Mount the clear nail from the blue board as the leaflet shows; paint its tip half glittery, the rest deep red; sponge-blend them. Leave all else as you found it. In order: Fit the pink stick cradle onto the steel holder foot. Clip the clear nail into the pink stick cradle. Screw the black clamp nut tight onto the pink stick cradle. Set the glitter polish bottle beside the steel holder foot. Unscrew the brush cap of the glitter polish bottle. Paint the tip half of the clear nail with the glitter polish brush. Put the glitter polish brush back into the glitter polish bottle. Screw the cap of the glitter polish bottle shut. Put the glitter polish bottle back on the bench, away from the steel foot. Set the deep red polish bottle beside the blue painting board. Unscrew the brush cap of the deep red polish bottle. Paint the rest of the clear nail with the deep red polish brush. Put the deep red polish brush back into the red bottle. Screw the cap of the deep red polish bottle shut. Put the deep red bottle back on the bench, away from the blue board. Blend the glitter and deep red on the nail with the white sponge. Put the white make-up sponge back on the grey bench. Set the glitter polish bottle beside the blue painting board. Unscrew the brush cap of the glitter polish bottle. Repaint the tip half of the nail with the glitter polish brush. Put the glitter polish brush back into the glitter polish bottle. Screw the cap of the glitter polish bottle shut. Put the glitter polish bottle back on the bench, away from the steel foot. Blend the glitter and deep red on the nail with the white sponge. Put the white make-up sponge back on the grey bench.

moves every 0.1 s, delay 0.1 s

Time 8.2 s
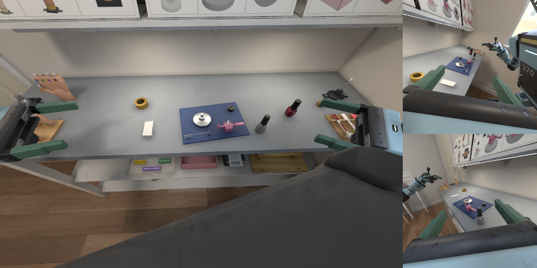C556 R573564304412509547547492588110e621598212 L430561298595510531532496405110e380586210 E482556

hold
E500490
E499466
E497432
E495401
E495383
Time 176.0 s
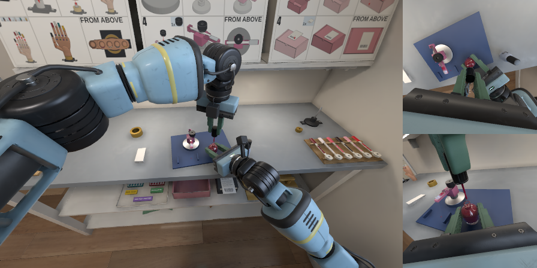C543 R509601339445530578582500558034e588616245 L511580336500600500591500458019e448530292 E499543

hold
hold
hold
hold
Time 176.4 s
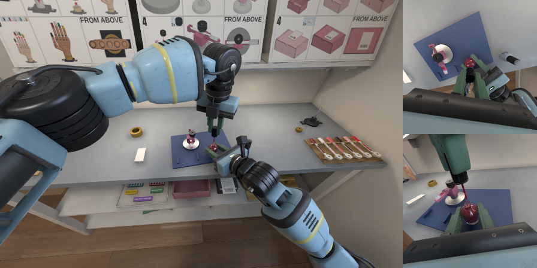C543 R509601339445530578582500558034e588616245 L511580336500600500591500458019e448530292 E499543

hold
hold
hold
hold
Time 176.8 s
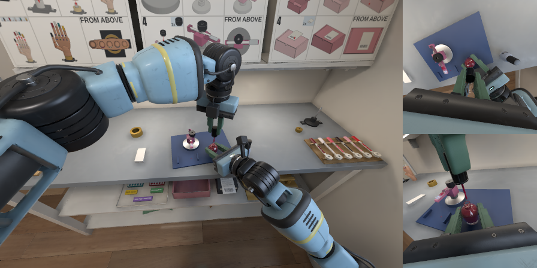C543 R509601339445530578582500558034e588616245 L511580336500600500591500458019e448530292 E499543

hold
hold
hold
hold
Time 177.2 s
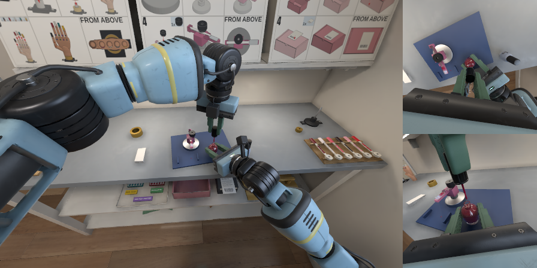C543 R509601339445530578582500558034e588616245 L511580336500600500591500458019e448530292 E499543

hold
hold
hold
L500503500
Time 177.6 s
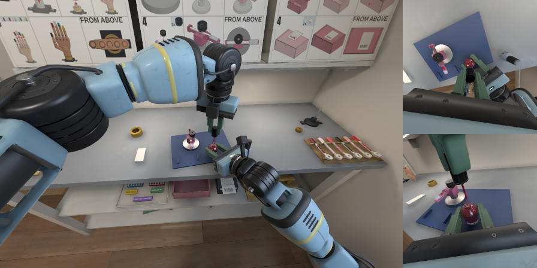C543 R509601339445530578582500558034e588616245 L511580336500600500591500458019e448530292 E499543

L500507499
L500515499
L500522500
L499521500
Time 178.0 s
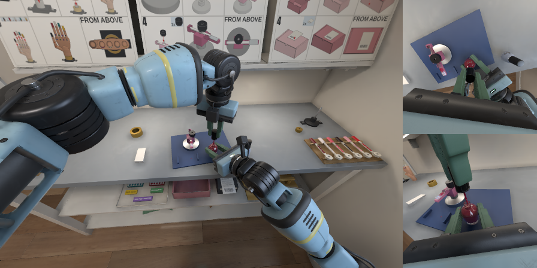C543 R509601339445530578582500558034e588616245 L511585335500600500591500458019e447531293 E499543

L499516500
L500508501
hold
L500498500
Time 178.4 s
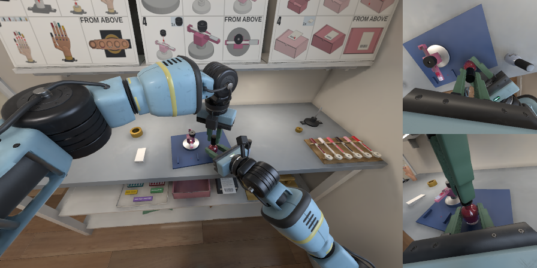C543 R509601339445530578582500558034e589616245 L511590335500600500591500458019e446535293 E499543

L500496500
L500492501
L500489500
L500488500
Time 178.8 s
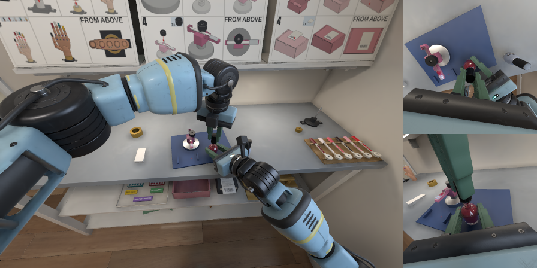C543 R509601339445530578582500558034e589616245 L511589335500600500591500458019e447534293 E499543

L500489501
L500491501
L500494500
hold
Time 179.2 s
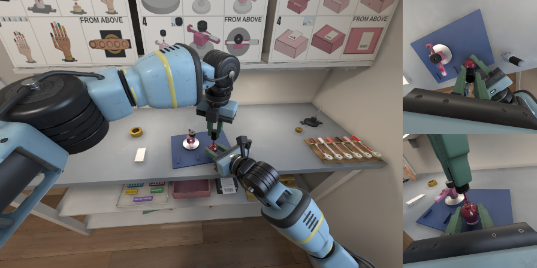C543 R509601339445530578582500558034e588616245 L511584335500600500591500458019e447531293 E499543

hold
hold
L500495501
L499490500
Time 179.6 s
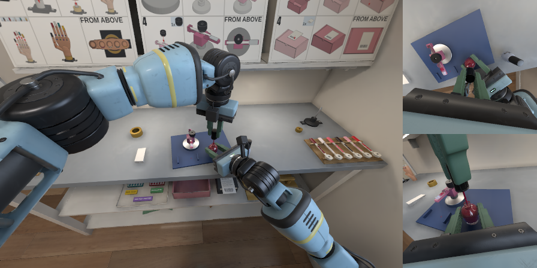C543 R509601339445530578582500558034e588616245 L511583335500600500591500458019e447531293 E499543

L494491496506500498500
L487496492513500495500
L481500489517500492500
L480501487518500491500
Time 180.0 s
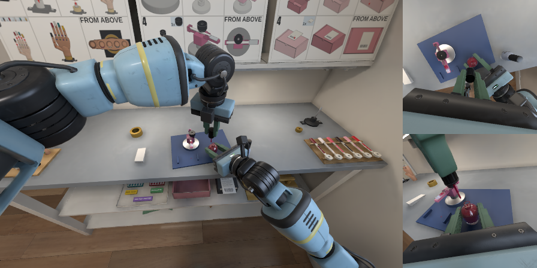C543 R509601339445530578582500558034e588616245 L507580333505599512591501458019e438528293 E499543

L480500485519500491500
L479501485520500491500e451495488
L476506484522501490500
L474509482524501489500e451505483
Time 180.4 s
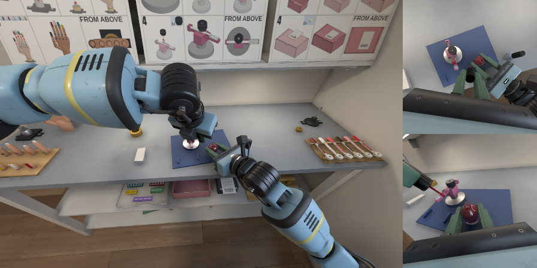C543 R509601339445530578582500558034e589616245 L498580326518590541591500458019e415526289 E499543

L476508483523501489500e456508483
L481508486519501491500
L487506490514500494500
hold
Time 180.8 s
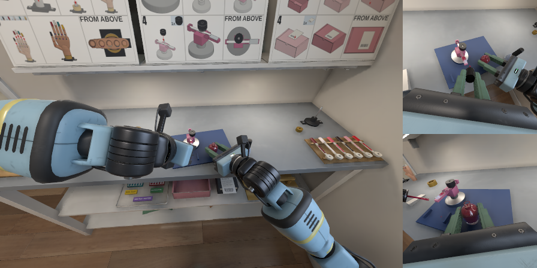C543 R509600339445530578582500558034e589616246 L488584319531570564590500457019e397530283 E499543

hold
L501500501500500500500
hold
hold
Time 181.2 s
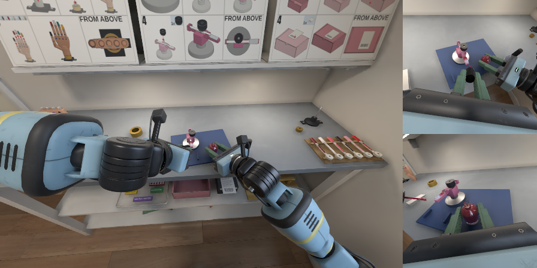C543 R509600339445530578582500558034e588616246 L488584318532567567590500457019e394532282 E499543

hold
hold
hold
hold
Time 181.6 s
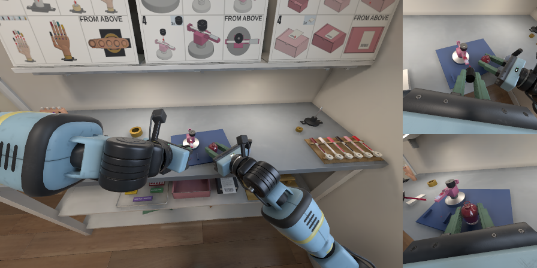C543 R509600339445530578582500558034e588616246 L488584318532567567590500457019e394532282 E499543

hold
hold
hold
hold
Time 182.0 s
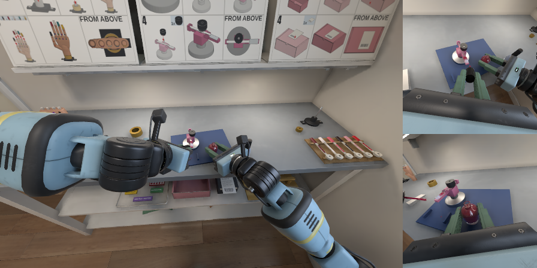C543 R509600339445530578582500558034e588616246 L488584318532567567590500457019e394532282 E499543

hold
hold
hold
hold
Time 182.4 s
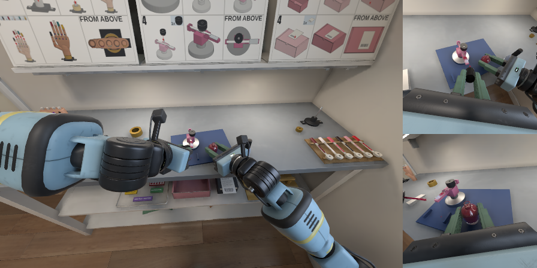C543 R509600339445530578582500558034e588616246 L488584318532567567590500457019e395532282 E499543

hold
hold
hold
hold
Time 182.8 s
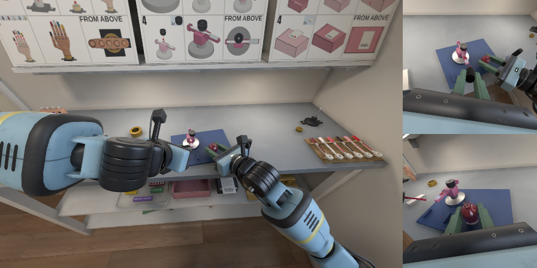C543 R509600339445530578582500558034e588616246 L488584318532567567590500457019e395532282 E499543

hold
hold
hold
hold
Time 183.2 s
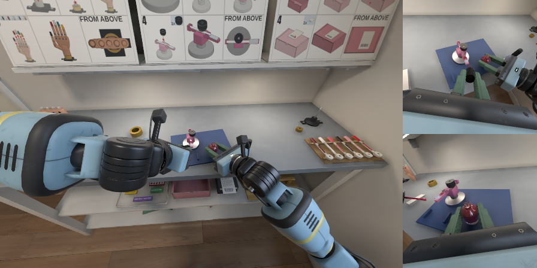C543 R509600339445530578582500558034e588616246 L488584318532567567590500457019e395532282 E499543

hold
hold
hold
hold
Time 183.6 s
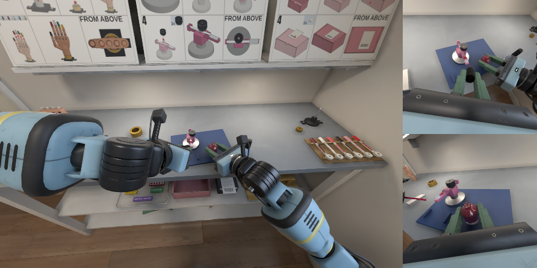C543 R509600339445530578582500558034e588616246 L488584318532567567590500457019e395532282 E499543

hold
hold
hold
hold
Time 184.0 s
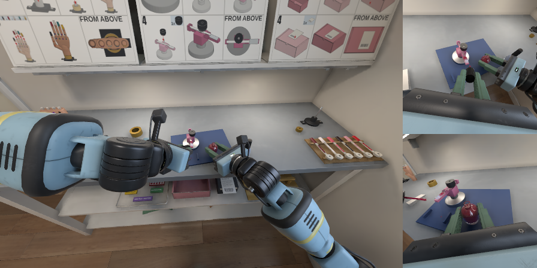C543 R509600339445530578582500558034e588616246 L488584318532567567590500457019e395532282 E499543

hold
hold
L501502510
L502504520
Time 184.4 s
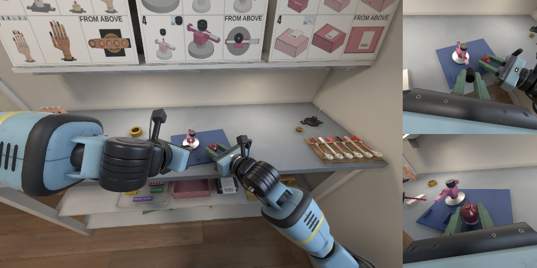C543 R509600339445530578582500558034e588616246 L488584319532567567590500457019e395532282 E499543

L502504524e503500502
L502504522
L500504515
L498505508
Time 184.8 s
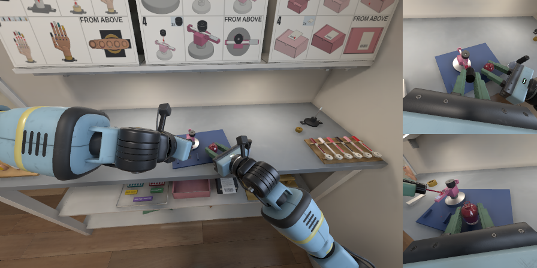C543 R509601339445530578582500558034e588616245 L489586327532567567590500457019e396533283 E499543

L497503504
L497503501
L499502497
L500501494
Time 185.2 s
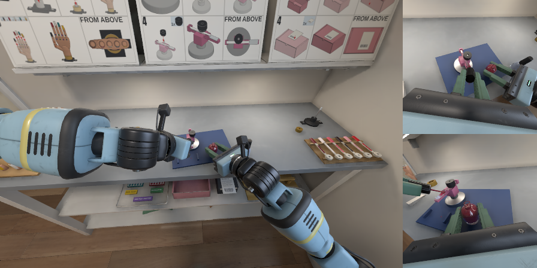C543 R509601339445530578582500558034e588616245 L488588329532566567590500457019e395535283 E499543

L500501492
L500501492
L501499497
L501497503
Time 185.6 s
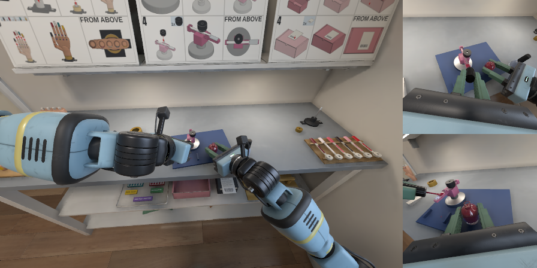C543 R509601339445530578582500558034e588616245 L488587326532566568590500457019e395535282 E499543

L499497508
L497499509
L497501506
L498503502
